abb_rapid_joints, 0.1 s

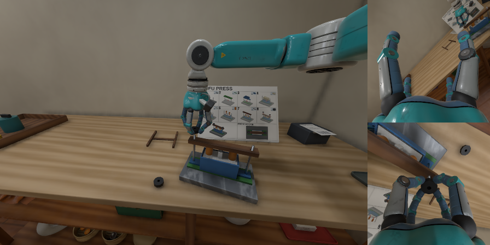R joints 58 58 -60 105 -102 88 -151, 447 -271 172, 2 0 -100, 89 45 2, 27, tips 0 -19 123, 20 0 123, 0 21 123, -21 0 122. L joints -8 37 35 134 -70 66 -122, 343 318 389, 59 -80 -7, -80 -59 5, 126, tips 0 73 123, 73 0 123, 0 -73 123, -73 0 123. Torso joints 611. Base. Head -31 24. Camera 155 -48 360, 78 -47 -41, -52 -85 0
T_ROB_R: MoveAbsJ [58.0,58.4,-59.6,105.2,-102.4,88.3,-150.8], vmax, fine, tool0;
T_ROB_R: g_MoveTo 27.2;
T_ROB_R: Set_thumb [0.0,-19.2,122.8];
T_ROB_R: Set_index [20.1,0.0,122.7];
T_ROB_R: Set_middle [0.0,21.4,122.6];
T_ROB_R: Set_ring [-20.7,0.0,122.4];
T_ROB_L: MoveAbsJ [-7.8,37.2,35.1,133.7,-70.4,66.0,-122.2], vmax, fine, tool0;
T_ROB_L: g_MoveTo 126.1;
T_ROB_L: Set_thumb [0.0,72.7,123.1];
T_ROB_L: Set_index [72.8,0.0,123.1];
T_ROB_L: Set_middle [0.0,-72.8,123.1];
T_ROB_L: Set_ring [-72.8,0.0,123.1];
Set_torso [611.2];
Set_base [0.0,0.0,0.0];
Set_head [-31.4,24.2];

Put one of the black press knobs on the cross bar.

T_ROB_R: MoveAbsJ [57.7,58.4,-59.7,105.3,-102.6,88.1,-150.7], vmax, fine, tool0;
T_ROB_R: g_MoveTo 12.5;
T_ROB_R: Set_thumb [0.0,-6.1,116.7];
T_ROB_R: Set_index [0.4,0.0,112.5];
T_ROB_R: Set_middle [0.0,3.5,113.6];
T_ROB_R: Set_ring [-2.0,0.0,113.3];
Set_base [0.3,0.0,0.0];
